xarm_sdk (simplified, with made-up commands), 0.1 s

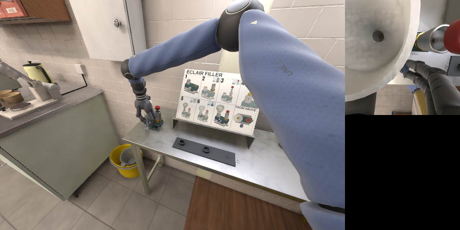R 730 243 87, 3 -5 -100, -27 -96 3, 12, tips 0 -17 175, 15 17 177, -15 18 178. Camera 145 9 564, 82 9 -57, 11 -99 0
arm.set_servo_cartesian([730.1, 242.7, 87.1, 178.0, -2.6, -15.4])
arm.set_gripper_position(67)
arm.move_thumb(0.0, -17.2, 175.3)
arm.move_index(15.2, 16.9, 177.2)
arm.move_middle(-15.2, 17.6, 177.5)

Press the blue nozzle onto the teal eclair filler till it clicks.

arm.set_servo_cartesian([729.9, 242.2, 78.3, 178.1, -2.8, -15.4])
arm.set_gripper_position(3)
arm.move_thumb(0.0, 8.0, 162.8)
arm.move_index(15.2, -3.2, 168.5)
arm.move_middle(-15.2, -4.3, 168.5)
